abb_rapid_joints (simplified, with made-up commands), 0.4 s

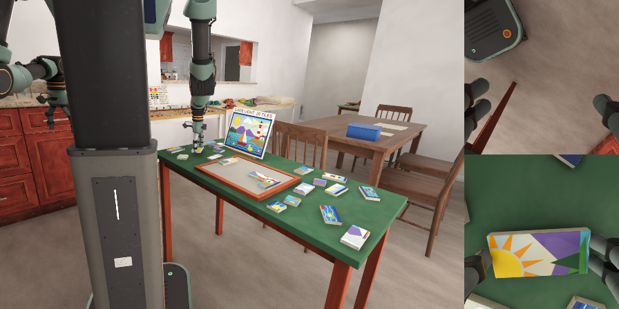R joints 15 4 59 4 -74 15, 481 -278 32, 0 0 -100, 95 -30 0, 92, tips 0 -57 145, 12 53 146, -12 53 147. L joints -23 14 126 13 -102 -110, 291 276 185, 0 0 -100, 47 89 0, 103, tips 0 61 145, 12 -59 147, -12 -59 147. Torso joints 873. Base. Camera -786 -153 422, 92 -23 -32, -23 -97 5
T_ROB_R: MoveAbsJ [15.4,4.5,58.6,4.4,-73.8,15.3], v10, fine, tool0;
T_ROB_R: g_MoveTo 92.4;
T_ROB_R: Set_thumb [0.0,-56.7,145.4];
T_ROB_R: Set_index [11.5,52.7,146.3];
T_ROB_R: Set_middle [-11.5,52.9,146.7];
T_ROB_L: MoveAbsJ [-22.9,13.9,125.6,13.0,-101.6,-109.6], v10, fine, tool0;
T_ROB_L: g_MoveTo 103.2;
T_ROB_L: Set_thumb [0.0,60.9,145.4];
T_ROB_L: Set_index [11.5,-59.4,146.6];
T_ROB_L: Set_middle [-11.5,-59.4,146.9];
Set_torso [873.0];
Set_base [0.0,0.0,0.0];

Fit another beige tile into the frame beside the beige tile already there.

T_ROB_R: MoveAbsJ [3.0,10.9,79.2,11.0,-82.6,-15.9], v300, fine, tool0;
T_ROB_R: g_MoveTo 77.5;
T_ROB_R: Set_thumb [0.0,-47.6,146.6];
T_ROB_R: Set_index [11.5,44.9,146.4];
T_ROB_R: Set_middle [-11.5,47.2,147.7];
T_ROB_L: g_MoveTo 103.6;
T_ROB_L: Set_thumb [0.0,60.9,145.3];
T_ROB_L: Set_index [11.5,-59.7,146.6];
T_ROB_L: Set_middle [-11.5,-59.7,146.9];
Set_base [0.0,-0.1,0.0];
